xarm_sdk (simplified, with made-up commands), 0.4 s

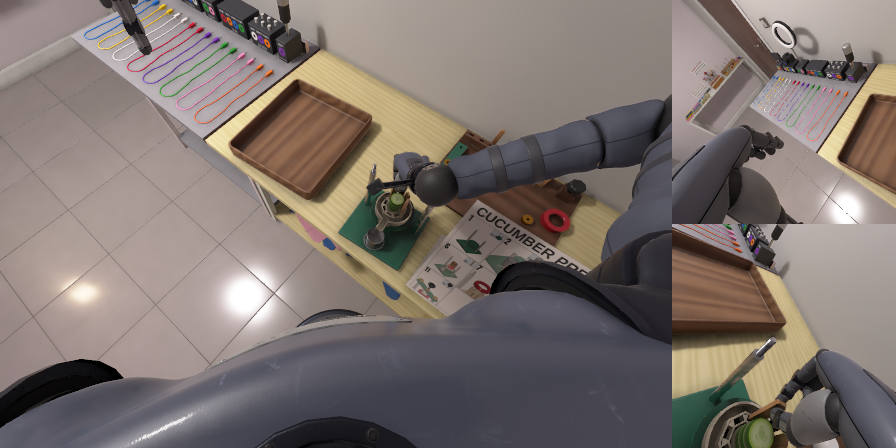R 442 -242 157, 8 -4 -100, 99 -13 8, 0, tips 16 38 123, 16 55 125, 7 45 63, -10 43 56, -22 42 51. L 560 170 525, 1 0 -100, -97 -26 -1, 96, tips 15 12 123, 21 -106 124, 4 -106 125, -13 -107 122, -28 -104 102. Base. Head -12 66. Camera 108 -12 753, 40 -8 -91, -21 -98 0
right.set_servo_cartesian([441.7, -241.7, 157.0, 175.3, 1.6, 82.2])
right.set_gripper_position(0)
right.move_thumb(15.8, 38.4, 123.2)
right.move_index(16.2, 55.4, 125.0)
right.move_middle(6.6, 44.7, 62.6)
right.move_ring(-9.9, 43.3, 55.8)
right.move_little(-22.0, 42.2, 51.0)
left.set_servo_cartesian([560.1, 169.8, 524.6, -179.7, -0.1, -74.9])
left.set_gripper_position(850)
left.move_thumb(15.1, 12.0, 123.1)
left.move_index(21.1, -105.7, 124.2)
left.move_middle(4.0, -106.2, 125.3)
left.move_ring(-12.5, -106.9, 121.5)
left.move_little(-28.1, -104.4, 102.2)
base.move(0.0, 0.0, 0.0)
head.move(-12.0, 66.1)

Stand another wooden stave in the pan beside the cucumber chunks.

right.set_servo_cartesian([444.2, -243.6, 156.7, 175.3, 1.6, 84.0])
right.move_thumb(16.7, 46.3, 121.0)
right.move_index(17.5, 45.7, 121.3)
right.move_middle(6.6, 44.8, 62.5)
right.move_ring(-10.1, 42.7, 56.0)
right.move_little(-21.7, 42.2, 51.1)
left.set_servo_cartesian([560.3, 169.7, 524.5, -179.7, -0.1, -74.9])
